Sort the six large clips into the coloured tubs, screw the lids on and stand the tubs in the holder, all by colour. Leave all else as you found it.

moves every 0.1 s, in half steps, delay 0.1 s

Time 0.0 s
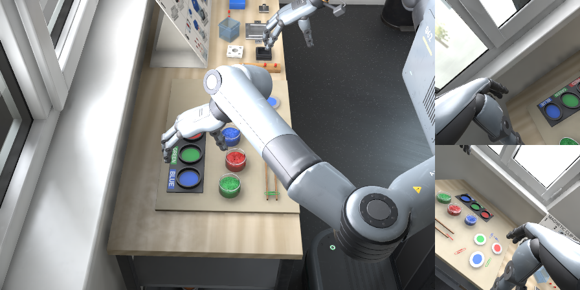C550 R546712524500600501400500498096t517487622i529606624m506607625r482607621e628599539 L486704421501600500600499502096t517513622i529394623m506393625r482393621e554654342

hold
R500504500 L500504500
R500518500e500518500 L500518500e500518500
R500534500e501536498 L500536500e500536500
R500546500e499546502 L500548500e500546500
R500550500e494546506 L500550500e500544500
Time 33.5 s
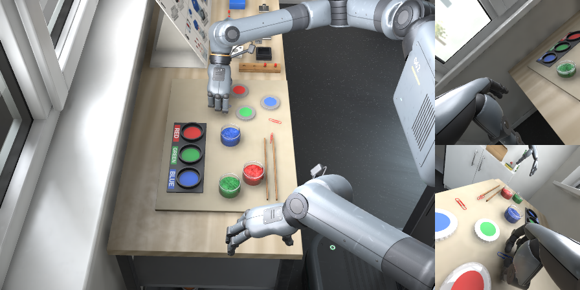C550 R501763512500600500487500401001t517532607i525556609m506544575r487540567e586702549 L521728378500600500600500493096t517513622i529394623m506393625r482393621e601656310

Rt500504500i500495500
Rt500504500i500495500
Rt500501500i500499499
Rt501503498i500497497m500500499r500500499
R501504503t501504498i500496497m500500497r500500497
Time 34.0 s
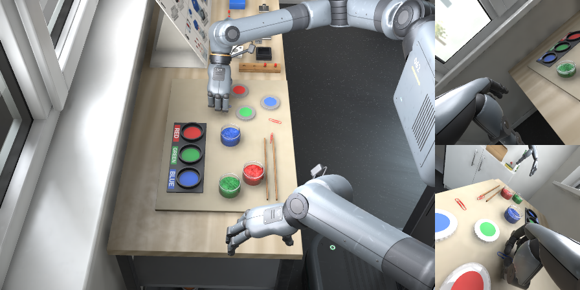C550 R501763512500600500487500401000t517534607i525554609m506544574r487540566e586702549 L521728378500600500600500493096t517513622i529394623m506393625r482393621e601656310

R501496503
R500486500i500495498m500500497r500500497
R501474494500502500500t501505498m500500497r500500497
R503464483500504500500
R506456455500508500500m500500497r500500497
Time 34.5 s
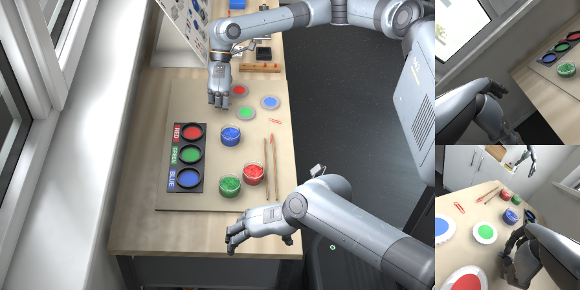C550 R501758511500600500486500401000t517534608i525554609m506544570r487540562e587700551 L521728378500600500600500493096t517513622i529394623m506393625r482393621e601656310

R509454426498514499500
R512458405498518499500m500500497r500501497
R514466397500518500500
R513480399500518500500m500500497r500501498
R511494414499516502500
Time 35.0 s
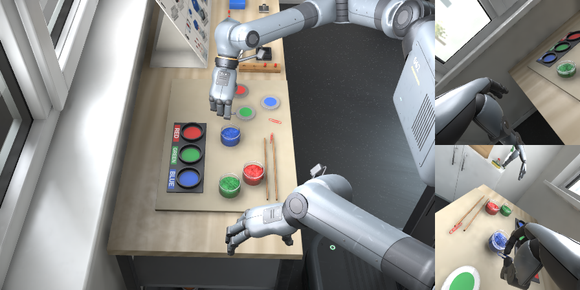C550 R504749487501600500471501404000t517534608i525554609m506544566r487541558e587700550 L521728378500600500600500493096t517513622i529394623m506393625r482393621e601656310

R507512444497510501500
R504522474498506499500m500501499r500501499
hold
hold
hold
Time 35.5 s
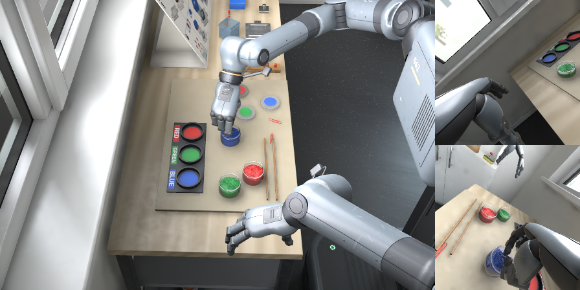C550 R504752479501600500466500406000t517534608i525554609m506545564r486542557e586703549 L521728378500600500600500493096t517513622i529394623m506393625r482393621e601656310

hold
Rt501503499i500497498
Rt500501500i500499500
Rt500499500i500501500
Rt500498500i500502500
Rt500497500i500503500
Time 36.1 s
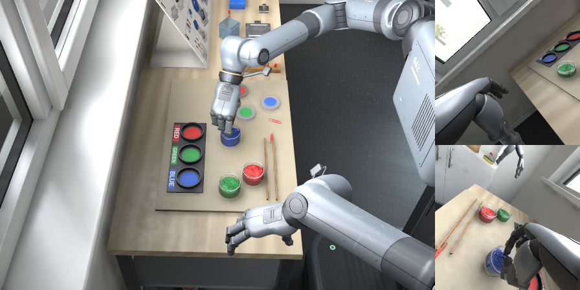C550 R504752479501600500466500406000t517533608i525554609m506545564r486543556e586703549 L521728378500600500600500493096t517513622i529394623m506393625r482393621e601656310

Rt500493500i501509500m500499504r500499504
Rt500493501i501510500m500498507r500499505
Rt500497500m500498507r500499505
Rm500500506r500499505
Rm500501504r500499505
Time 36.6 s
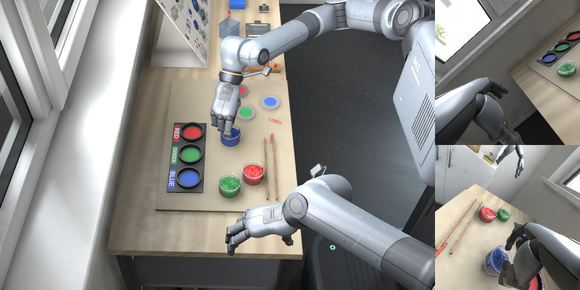C550 R504752479501600500466500406011t517527608i526565609m506543571r487541562e586703549 L521728378500600500600500493096t517513622i529394623m506393625r482393621e601656310

R503498502m500501503
R510486506500502500500
R528480516500506500500r500500501
R557486533500512500500
R581500548499516502500e590452553
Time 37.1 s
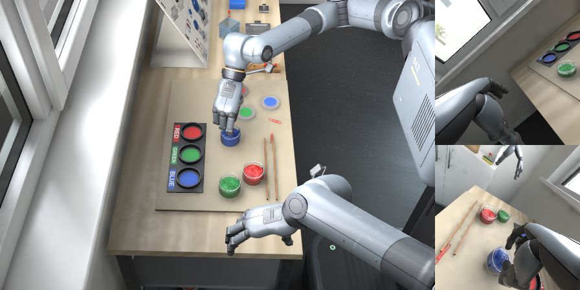C550 R509749481500600500463500407011t517527608i526566609m506544575r487540566e593700553 L520728378500600500600500493096t517513622i529394623m506393625r482393621e601656310

R597510557499520502500e610434553
R600520559500522500500
R594530553501520498500
R577538543501514498500
R546542525501508498500
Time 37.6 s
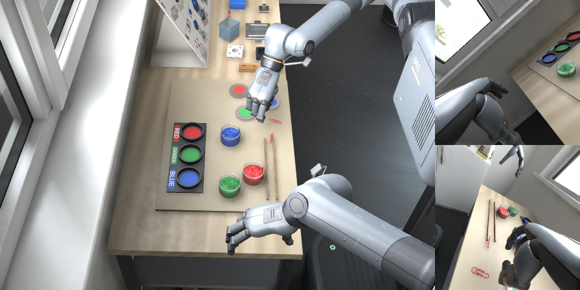C550 R534754495499600500447499415011t517527608i526566609m506544575r487540567e620681563 L521728378500600500600500493096t517513622i529394623m506393625r482393621e601656310

R521536512501504498500
R506520506
hold
hold
R500500500
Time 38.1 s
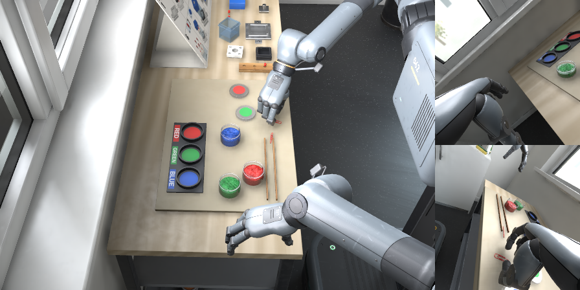C550 R538759498500600500444500417011t517527608i526566609m506544575r487540567e622682563 L521728378500600500600500493096t517513622i529394623m506393625r482393621e601656310

R503512499
R506526501
R506526501
R503520499
R501512498
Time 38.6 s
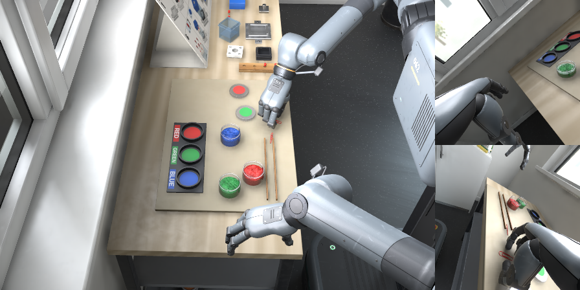C550 R539763498499600500444500417011t517527607i526565609m506544575r487540567e622685562 L521728378500600500600500493096t517513622i529394623m506393625r482393621e601656310

R502510501501500498500
R502506501t500501501
R502504501
R502502501
hold
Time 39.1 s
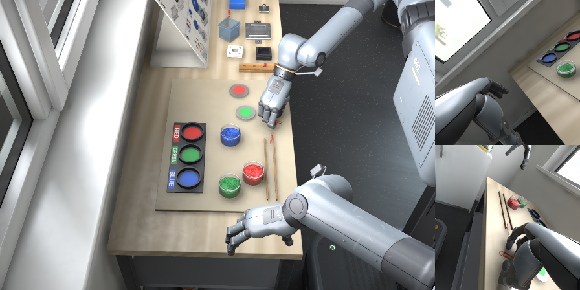C550 R539763498500600500444500417011t517527608i526566609m506544575r487540567e622685562 L521728378500600500600500493096t517513622i529394623m506393625r482393621e601657310

Ri500499500
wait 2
Rt500505500i499495500
hold
Rt500504500i499495500
Ri499495500
Ri499495500
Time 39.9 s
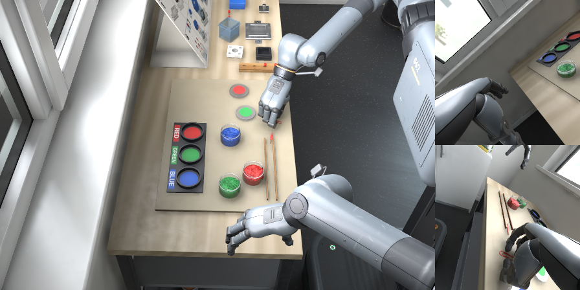C550 R539763498500600500444500417004t517531607i525559609m506544575r487540567e622685562 L521728378500600500600500493096t517513622i529394623m506393625r482393621e601656310

Rt500502500i499495500
Rt500503500i499495500
Rt500504500i500495500
Rt500504500i500495500
Rt500499500i500499500
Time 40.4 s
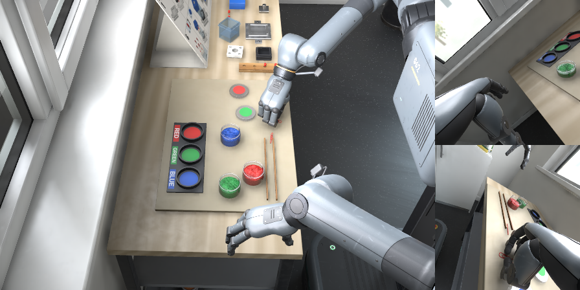C550 R539763498500600500444500417000t517533608i524554610m506544575r487540567e622684562 L521728378500600500600500493096t517513622i529394623m506393625r482393621e601656310

Rt501502499i500498498m500500499r500500499
Rt501505498i500496497m500500497r500500497
R502500501
R502492501i500495497m500500497r500500497
R500480500m500500497r500500497
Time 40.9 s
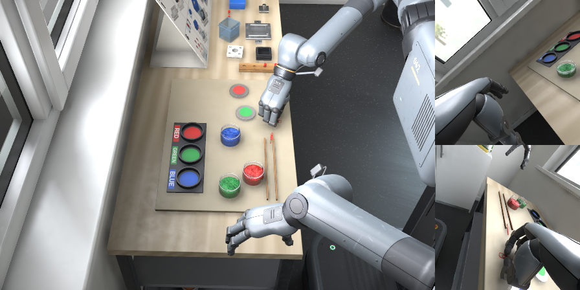C550 R539763498500600500444500417000t517534608i525554609m506544571r487540563e622684562 L521728378500600500600500493096t517513622i529394623m506393625r482393621e601656310

R499468495500498500500m500500497r500500497
R492460474500488500500
R484456449500476500500m500500497r500500497
R473462424500466500500
R468474405500458500500
